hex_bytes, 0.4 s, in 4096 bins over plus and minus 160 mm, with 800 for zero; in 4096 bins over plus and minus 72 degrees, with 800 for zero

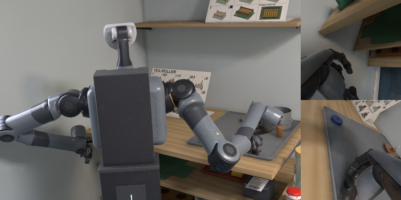R 424 708 1476, 0 100 0, -27 0 96, 36, tips 17 21 123, 26 73 124, 6 73 124, -13 41 66. L -376 807 1675, 0 100 0, 10 0 -100, 16, tips 18 -24 107, 26 -69 109, 6 -44 75, -13 -40 67. Base. Camera 1530, -2 29 96, 100 7 0

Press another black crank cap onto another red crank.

802800814800800800C2380D86D7F47FC7D27F98007D27FA8037FF7E7800800800800800800D51800800800800800800800800800800800800800800800
